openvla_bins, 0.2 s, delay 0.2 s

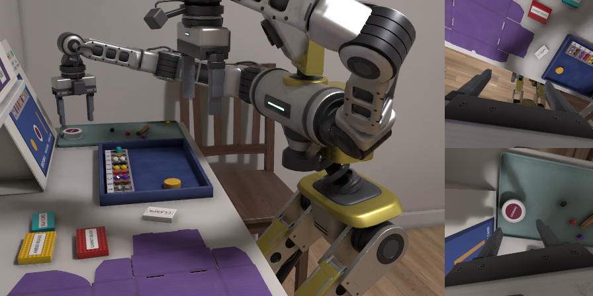R -414 -84 1407, -2 95 32, 81 -17 56, 70. L -36 -83 829, -2 94 33, -40 -31 86, 110. Base. Camera 456, 2 -94 -33

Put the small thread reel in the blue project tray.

126 131 131 128 128 128 162 128 128 128 128 128 128 255 128 128 128
